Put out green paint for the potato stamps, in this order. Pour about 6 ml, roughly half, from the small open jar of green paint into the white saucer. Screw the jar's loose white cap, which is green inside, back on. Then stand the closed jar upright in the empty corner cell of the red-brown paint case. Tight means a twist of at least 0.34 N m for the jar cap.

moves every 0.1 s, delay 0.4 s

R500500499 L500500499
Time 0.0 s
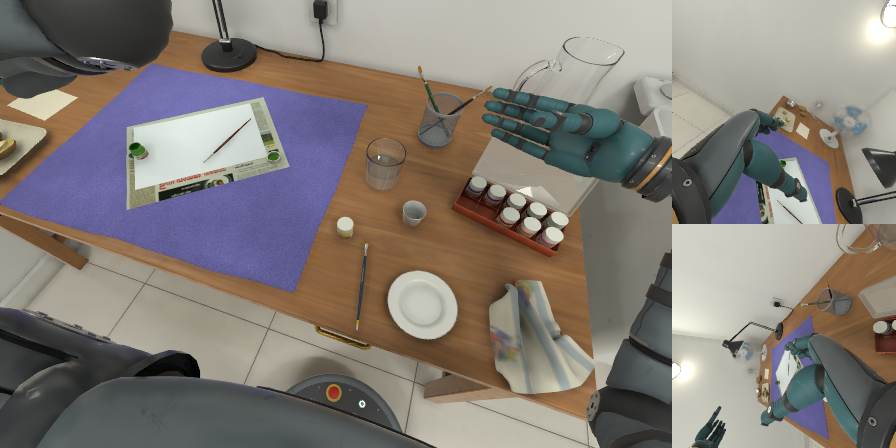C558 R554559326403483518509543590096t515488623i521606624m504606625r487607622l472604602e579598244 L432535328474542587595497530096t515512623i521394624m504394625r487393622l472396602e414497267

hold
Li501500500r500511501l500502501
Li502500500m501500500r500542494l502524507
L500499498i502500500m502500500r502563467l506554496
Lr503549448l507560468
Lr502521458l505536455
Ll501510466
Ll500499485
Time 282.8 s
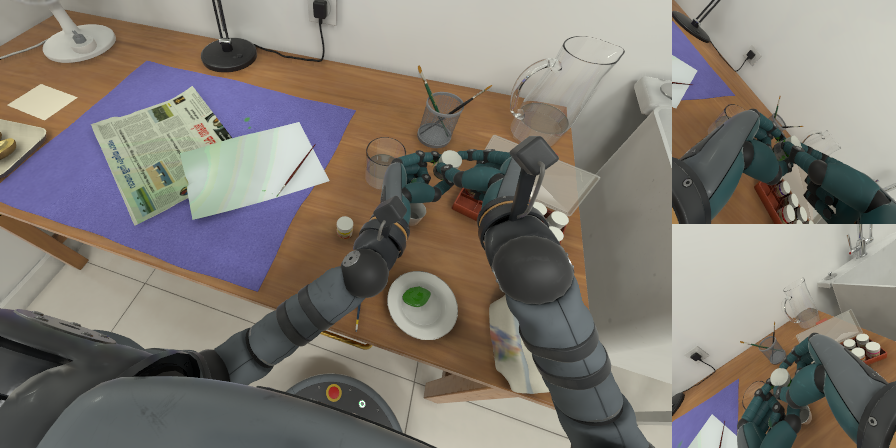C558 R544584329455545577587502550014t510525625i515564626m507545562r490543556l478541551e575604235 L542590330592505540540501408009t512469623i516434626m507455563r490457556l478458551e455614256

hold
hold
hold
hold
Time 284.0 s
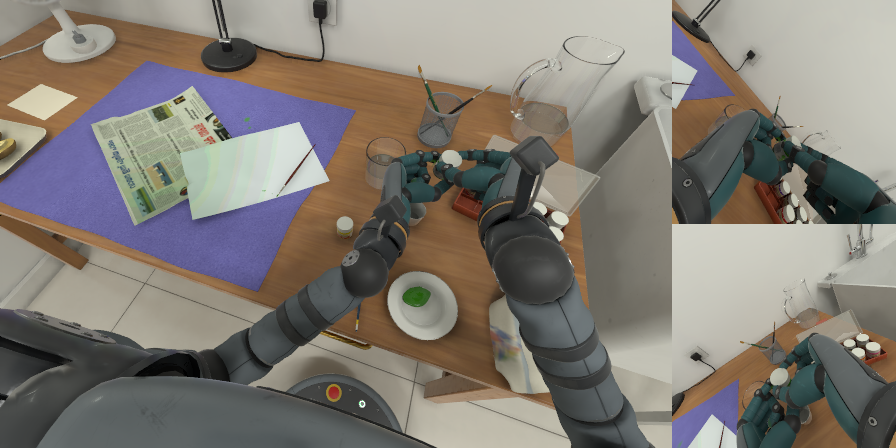C558 R544584329455545577587501550015t512525625i515564626m507545562r490543556l478541551e575604235 L542590330592505540540501408009t512469623i516434626m507455563r490457556l478458551e455614256

L497500499
Rt502541484
hold
R502499500
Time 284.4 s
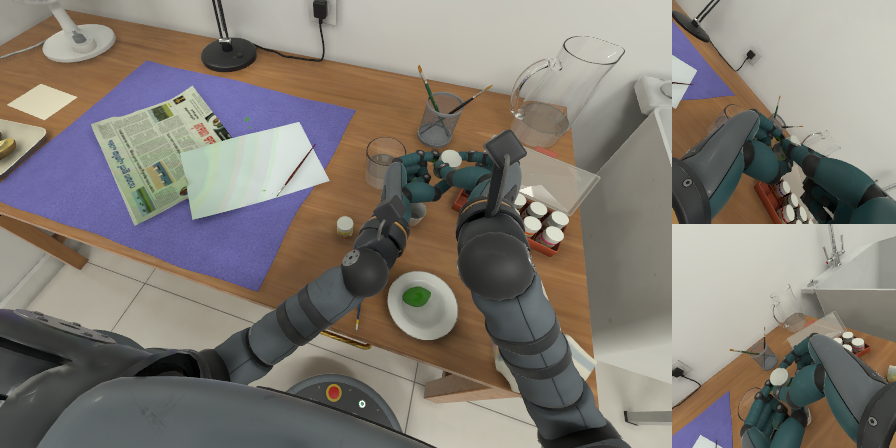C558 R544585328469546583594502534015t511525625i516564626m507545562r490543556l478541551e567606240 L542590330592505539539501408009t511469623i516434626m507455563r490457556l478458551e456614257

hold
hold
hold
hold
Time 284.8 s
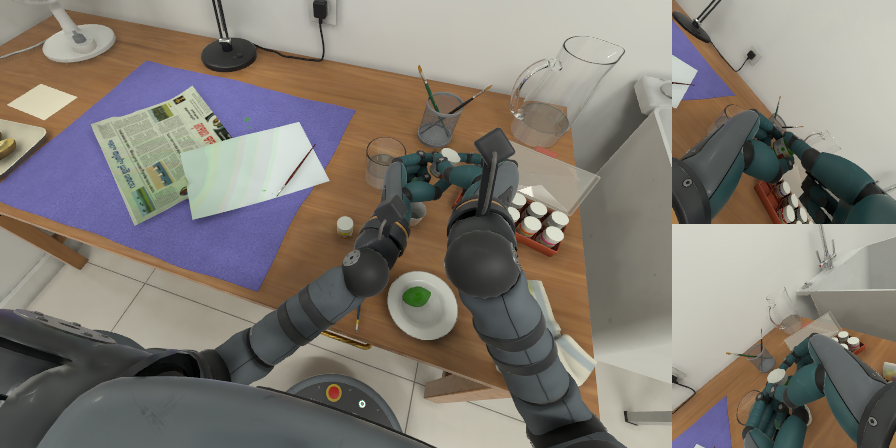C558 R543584328472546585595502530015t522523625i515562626m507545562r490543556l478541551e565606241 L542590330591505540540501408005t515466622i516438625m507455563r490457556l478458551e456614256

hold
hold
hold
hold
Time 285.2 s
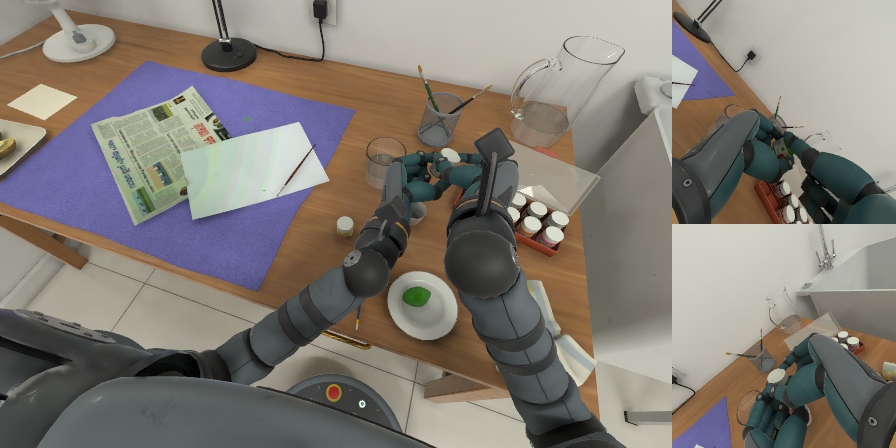C558 R543584328473546585595502530015t522523625i515562626m507545562r490543556l478541551e565607241 L542590330591505540540501408005t515466622i516438625m507455563r490457556l478458551e456614256

L499500499
hold
hold
hold
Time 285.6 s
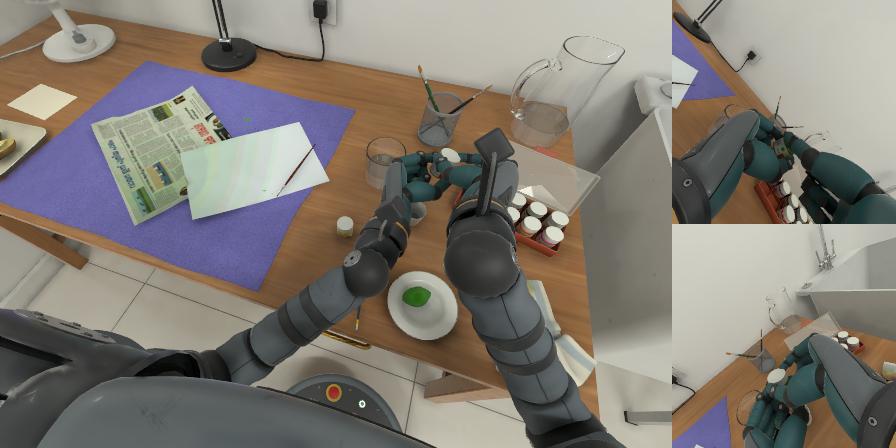C558 R543584328473546585595502530015t522523625i515562626m507545562r490543556l478541551e565607241 L542590330591505540540501408005t515466622i516438625m507455563r490457556l478458551e456614256

Lt504471488i506532485
Rt498536487i506471487 Lt502485495i503516494
Rt497532490i505475490 Lt500500499i500501500
Rt497530491i504477491 Lt500501500i500499500
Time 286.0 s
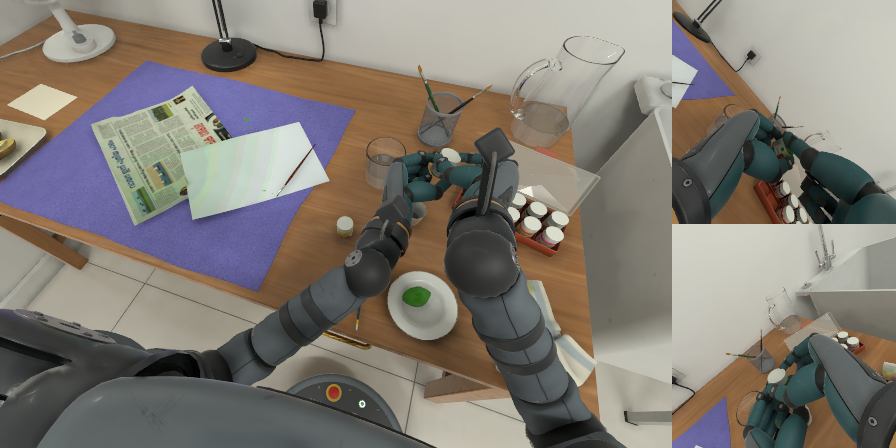C558 R544584328473546585595502530015t522523625i515562626m507545562r490543556l478541551e565606241 L543590330591505540540501408005t515466622i516438625m507455563r490457556l478458551e456614256

Rt497528492i504479492 Lt500501500i500499500
Rt497527493i503480493 Lt500500499i500499500
Rt497525493i503481493 Lt500501499i500498499
Rt498524494i503482494 Lt500509500i500492499m500501505r500501502l500501501
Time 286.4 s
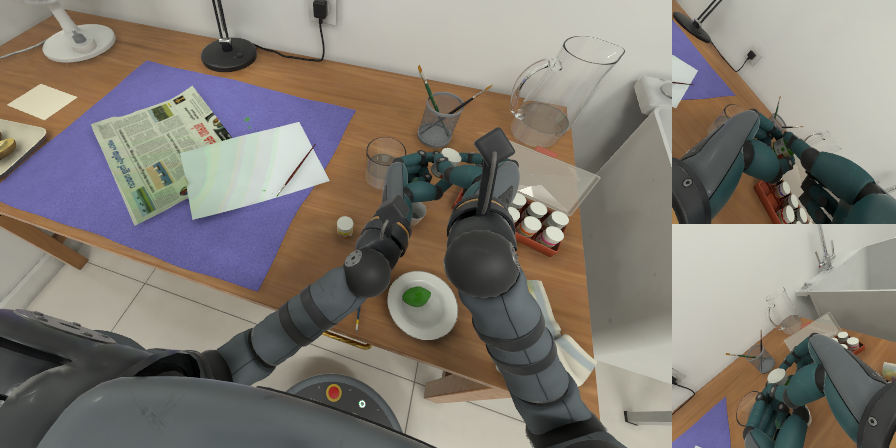C558 R544584328473546585595501530015t522523625i515563626m507545562r490543556l478541551e565606241 L543590330591505540540501409007t515468623i516437625m507455563r490457556l478458551e456614256

L499499499t500512501i500489499m500501506r500502506l501502506
Rt501522494i503482494 Lm500500506r500501505l500501504
Lt500504501i499497500m500500506r500501503l500501503
Lt500500501i499501501m500500505r500502503l501502503
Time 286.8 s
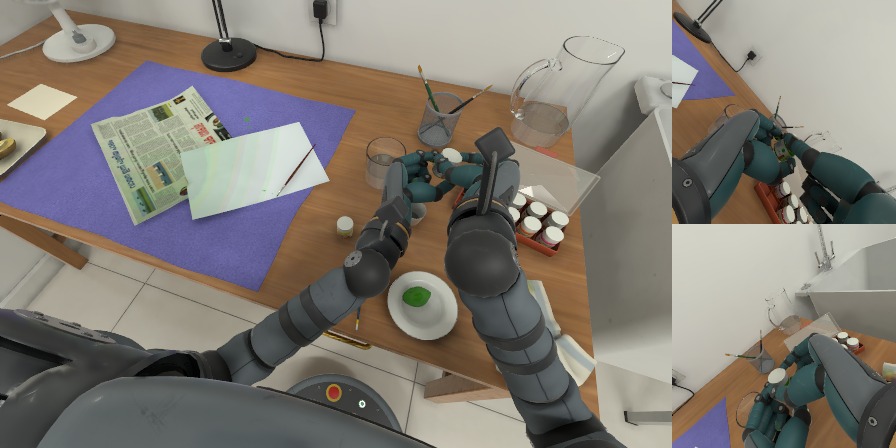C558 R544584329473546585596501529016t519523626i515563626m507545562r490543556l478541551e565606241 L542590330591505540540501409012t515472623i516433625m507455563r490457556l478458551e456614256

Rt502521495 Lr500502504l501501503
Ri503482494 Lm500500502
Rt502520495 Lr500500502l500500501
Lr500499501l500500501
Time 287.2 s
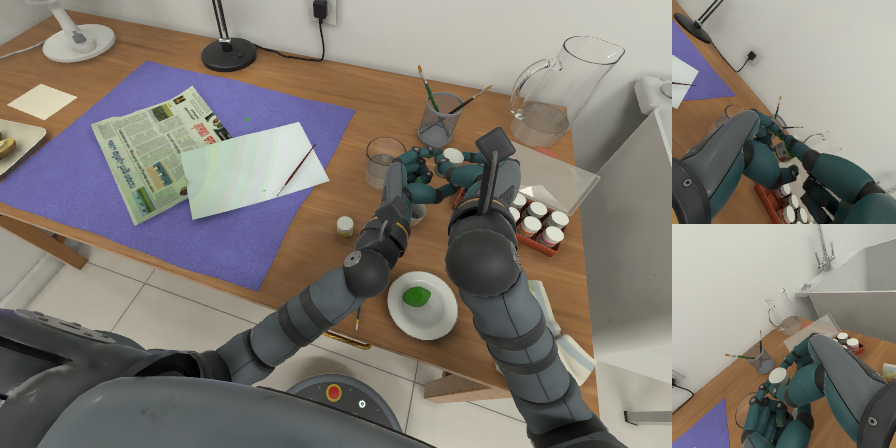C558 R544584329474546585596501529015t518524625i515565626m507545562r490543556l478541551e565606241 L542590330591505541541501409028t515483624i515423624m507456570r490459561l478460555e456614256

Lr500499501l500500501
hold
hold
hold
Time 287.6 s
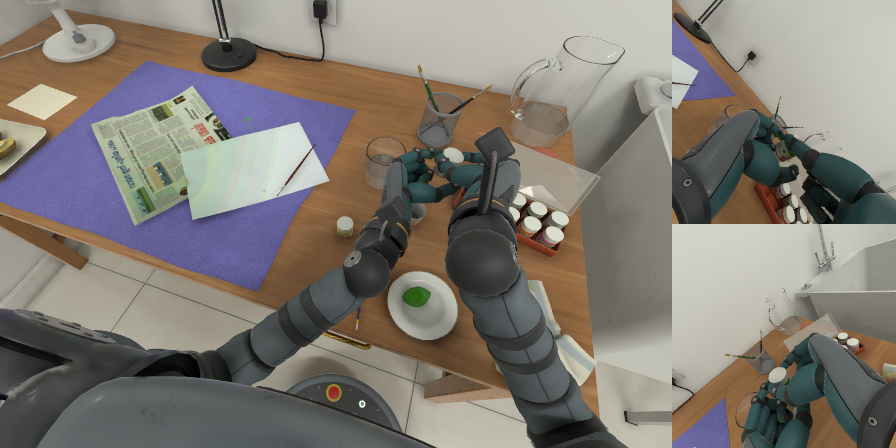C558 R544584329473546585596501530015t520525625i515565626m507545562r490543556l478541551e565606241 L542590330591505541541501409026t515482624i515424625m507457574r490461565l479461558e456614256

hold
hold
hold
hold
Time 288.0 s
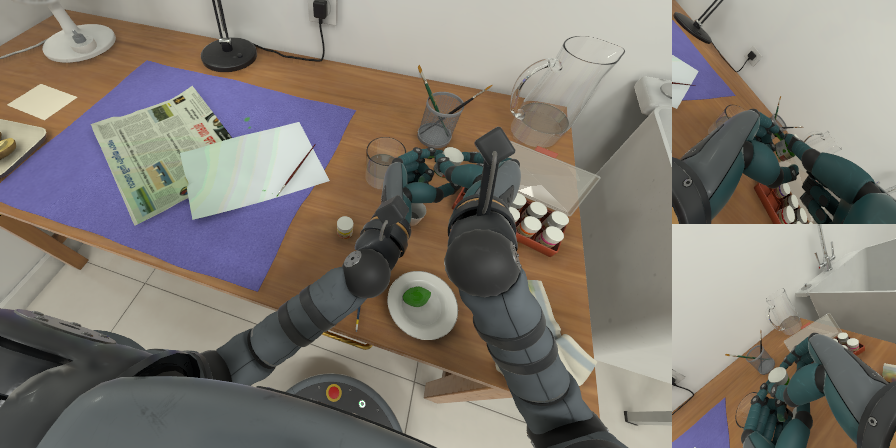C558 R544584329473546585596501530015t520525625i515565626m507545562r490543556l478541551e565606241 L542590330591505541541501409026t515482624i515424625m507457574r490460566l478461559e456614256

Rt502520495i503482495
hold
hold
hold
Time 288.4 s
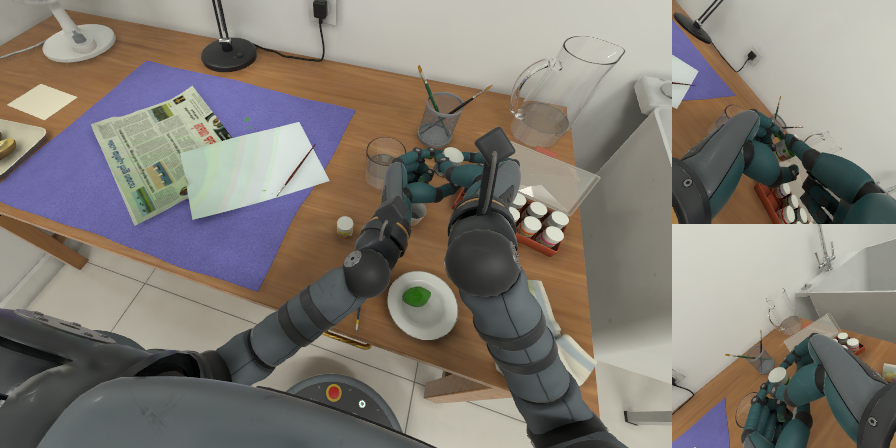C558 R544584329473546585596501530015t520525625i515565626m507545562r490543556l478541551e565606241 L542590330591505541541501409026t515482624i515424625m507457574r490460566l478461559e456614256

hold
hold
hold
hold
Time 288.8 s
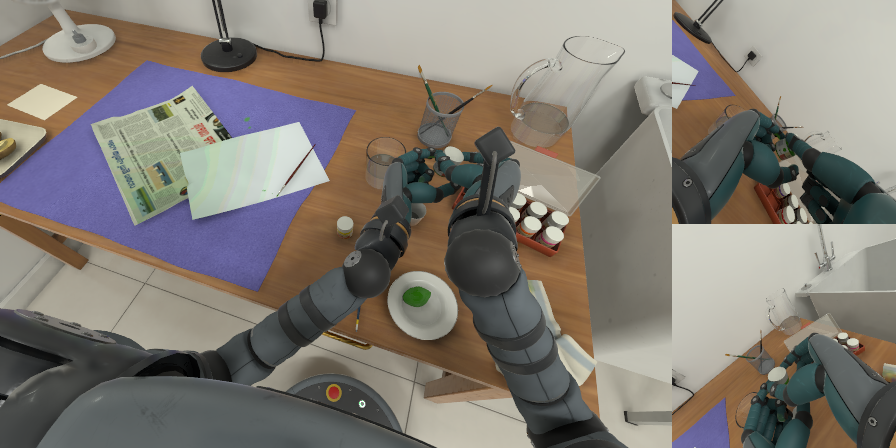C558 R544584329473546585596501530015t522525625i515566626m507545562r490543556l478541551e565606241 L542590330591505541541501409026t515482624i515424625m507457574r490460566l478461559e456614256

Rt499518495
hold
hold
hold
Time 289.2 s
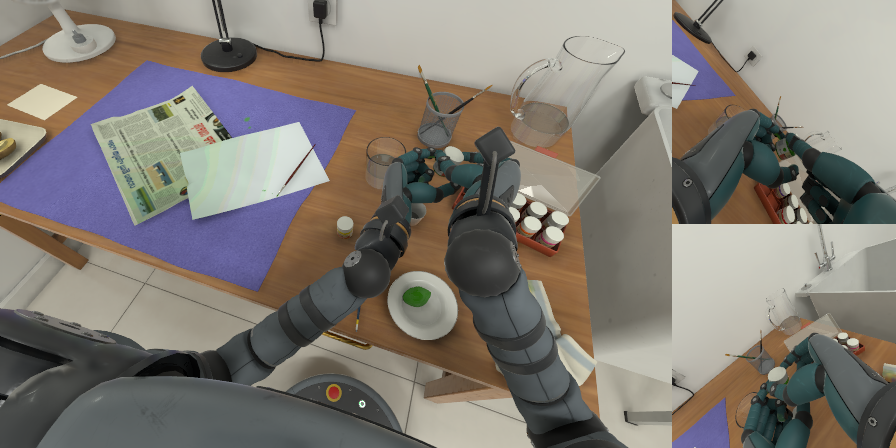C558 R544584329473546585596501530015t522525625i515566626m507545562r490543556l478541551e565606241 L542590330591505541541501409026t515482624i515424625m507457574r490460566l478461559e456614256

hold
hold
hold
hold
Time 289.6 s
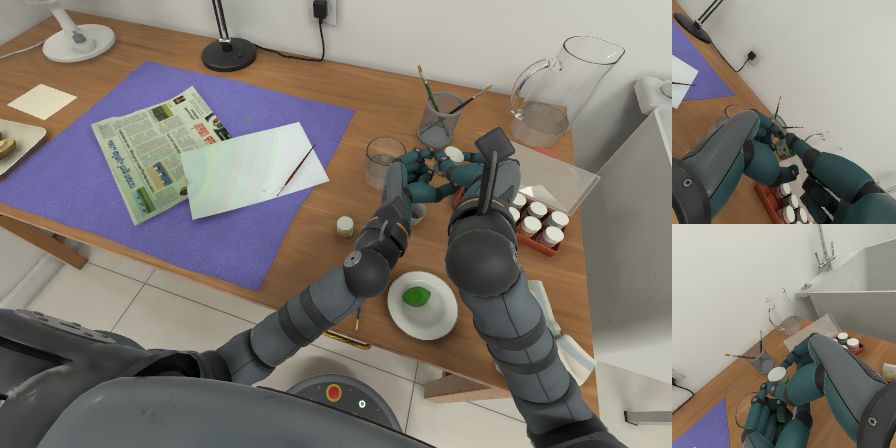C558 R544584329473546585596501530014t522526625i515566626m507545562r490543556l478541551e565606241 L542590330591505541541501409026t515482624i515424625m507457574r490460566l478461559e456614256

hold
hold
hold
hold
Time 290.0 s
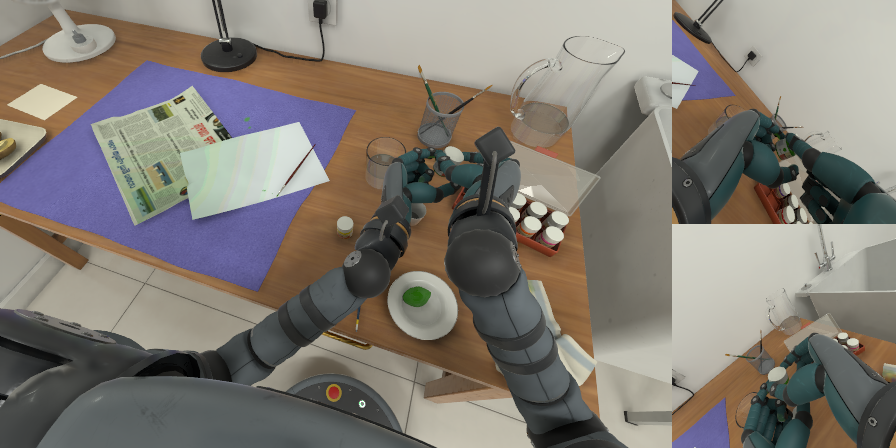C558 R544584329473546585596501530014t522526625i515566626m507545562r490543556l478541551e565606241 L542590330591505541541501409026t515482624i515424625m507457574r490460566l478461559e456614256

hold
hold
hold
hold
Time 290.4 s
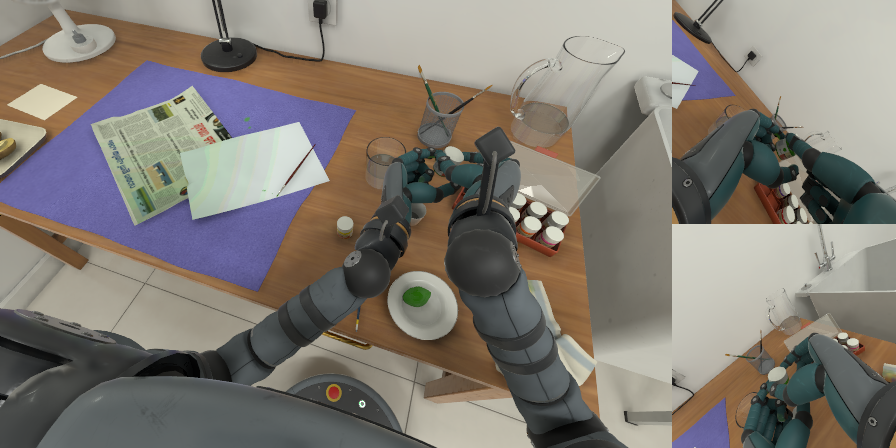C558 R544584329473546585596501530014t522526625i515566626m507545562r490543556l478541551e565606241 L542590330591505541541501409026t515482624i515424625m507457574r490460566l478461559e456614256

hold
R500499499500498499500 L498500499500501500500t500499500i500501500
R500500499501495498500 L497500499500503500500
R501500500502492497500 L497499500500505500500
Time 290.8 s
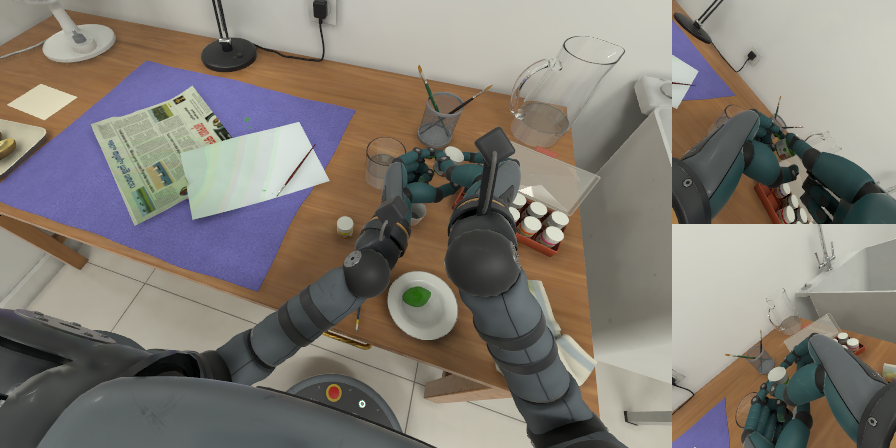C558 R544584329473546585596501530014t522526625i515566626m507545562r490543556l478541551e565606241 L542590330591505541541501409026t515482624i515424625m507457574r490460566l478461559e456614256

R501500500502489495500 L498499501499506500500
R501500500502488494500 L498500501499507500500
R502500500502487495500 L498500500500507500500
R502499500502487495500 L498499500500507500500
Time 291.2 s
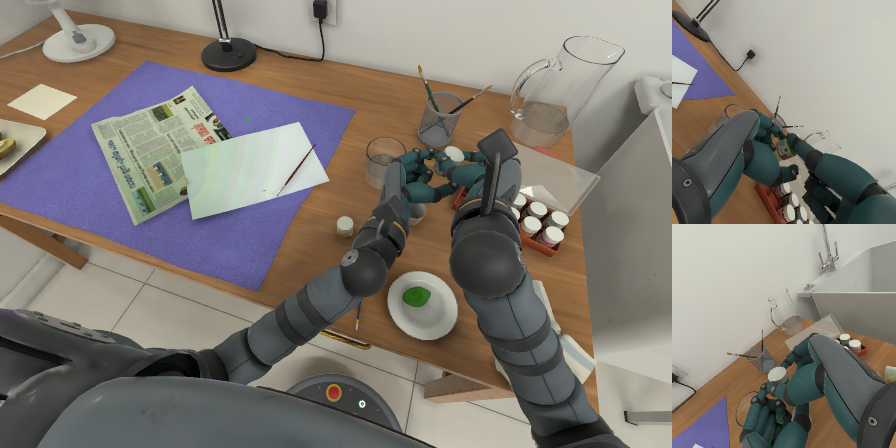C558 R544584329471546584594499533014t522526625i515566626m507545562r490543556l478541551e567606240 L542590330592505539539501408026t515481624i515425625m507457574r490460566l478461559e455614257

R502499500502487494500 L499499500500506500500
R501500501502487494500 L499500500500504500500
R501500501502488494500 L499500500500503500500
R501500500502488495500e522483494
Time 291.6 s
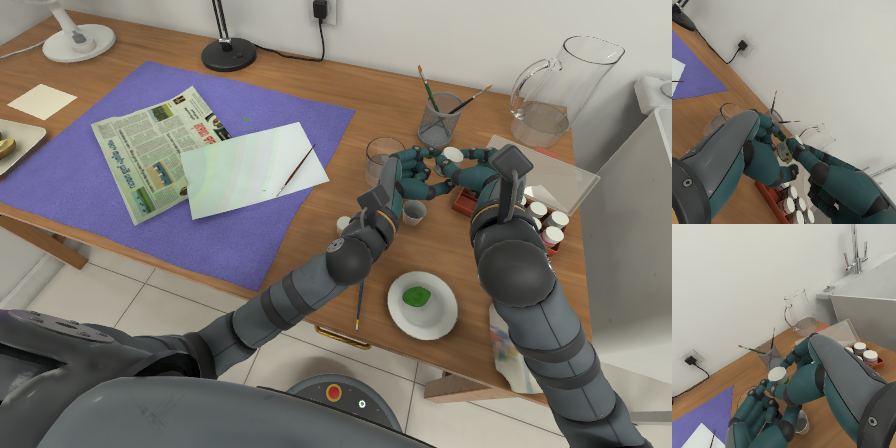C558 R544585329460546579587491549014t522526625i515566626m507545562r490543556l478541551e576604235 L541590330595506529529500404025t515481624i515425625m507457574r490460566l478461559e449613263

R501499500501489495500
R501499500501493497500
R500499500501496498500
hold
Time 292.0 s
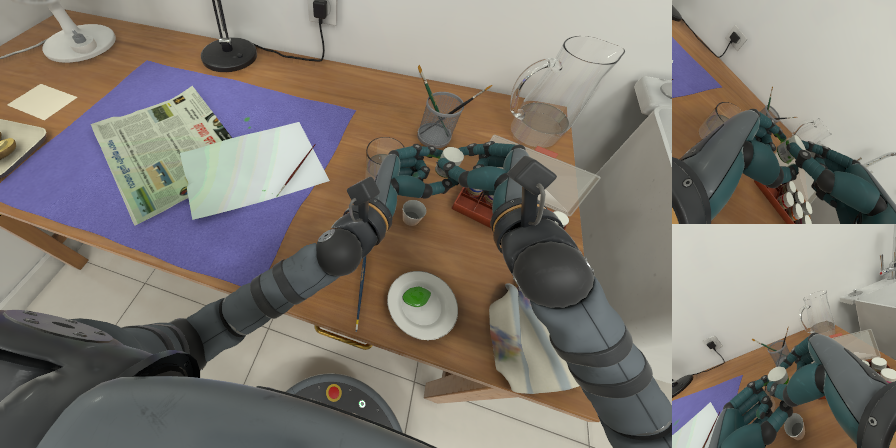C558 R545585329449548571574482565014t522526625i515566626m507545562r490543556l478541551e585598230 L541590330597506522522500403025t515481624i515425625m507457574r490460566l478461559e445611267

hold
hold
hold
hold
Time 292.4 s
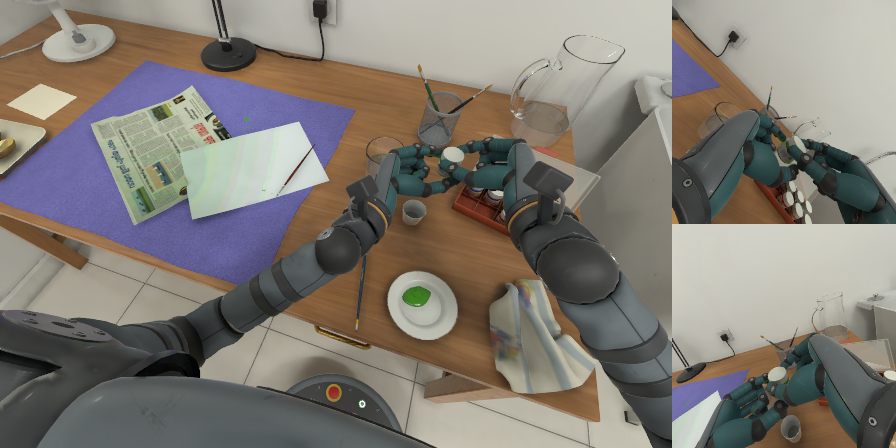C558 R545584330444550566565477573014t522526625i515566626m507545562r490543556l478541551e591593229 L541590330597506522522500402025t515481624i515425625m507457574r490460566l478461559e444611267

Rt498517496i503481494
hold
hold
L500499500i500501500
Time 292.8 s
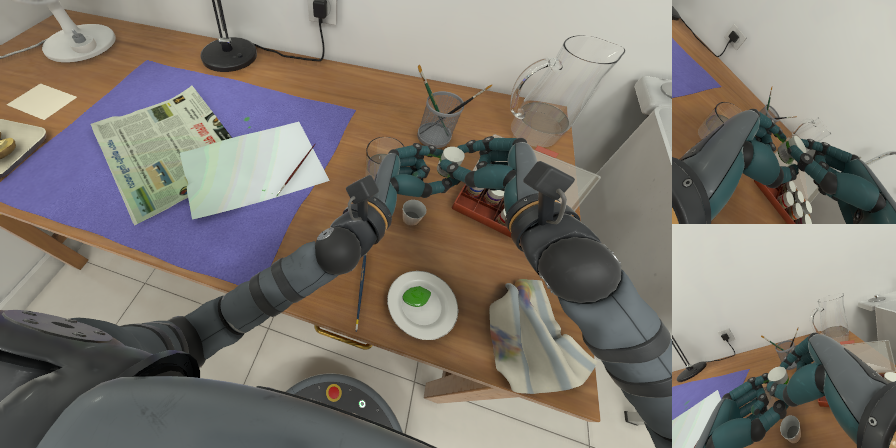C558 R545584330444550566564477573014t522526625i515566626m507545562r490543556l478541551e591593229 L541590330597506522522500402025t515481624i515425625m507457574r490460566l478461559e444611267

L501499500t500495500i500505500
Li500506500
Lt500495500i500506500
Lt500496500i500506500
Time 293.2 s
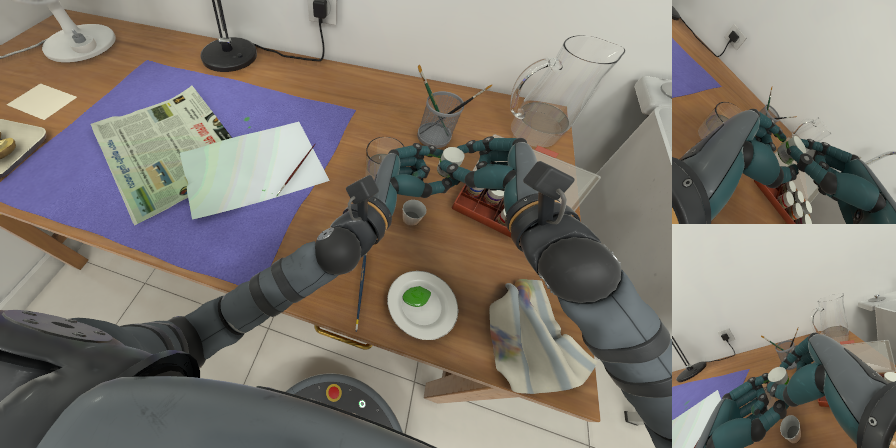C558 R545584330444550566564477573015t521525626i515565626m507545562r490543556l478541551e591593229 L541590330597506522522500402025t515481624i515425625m507457574r490460566l478461559e444611267

Lt500496500i500506500
Lt500496500i501506500
Lt500497499i501505499
L499500499t501490498i502511497m500500498r500500498l501499499
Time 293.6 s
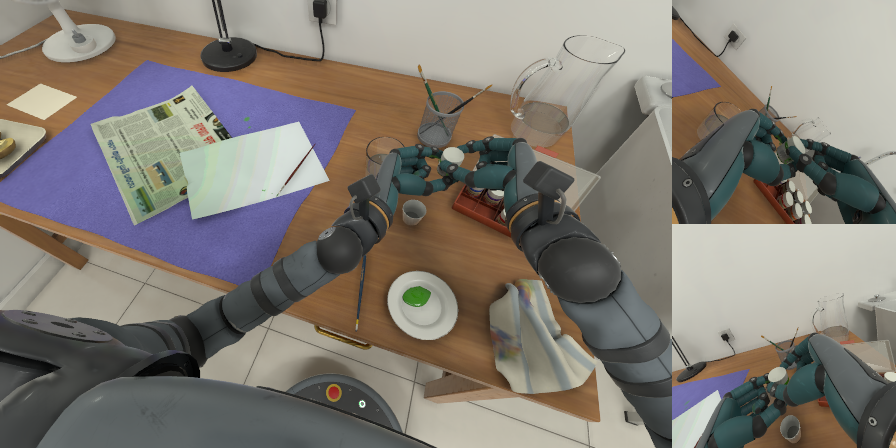C558 R545584330444550566564477573015t521525626i515565626m507545562r490543556l478541551e591593229 L542590330597506522522500402018t515476624i515431626m507457574r490460566l478461559e445611267

Rt500519495 Lt501484495i502517494m500500497r500500497l501499497
Lt501483495i502517494m500500497r500500497
Lt501482495i503518494m500500497r500500497l501500498
Lm500500497r500500497l500500498
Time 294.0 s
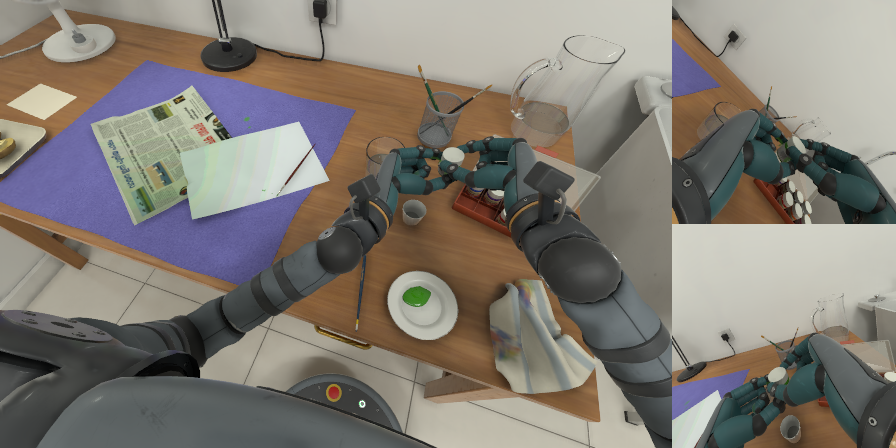C558 R545584330444550566564477573015t521525626i515565626m507545562r490543556l478541551e591593229 L542590330597506522522500402014t515475625i515434626m507456574r490460566l478461559e445611267

Lm500500497r500500497l500500498
Lm500500497r500500497l500500498
Lm500500497r500499497l500499498
hold
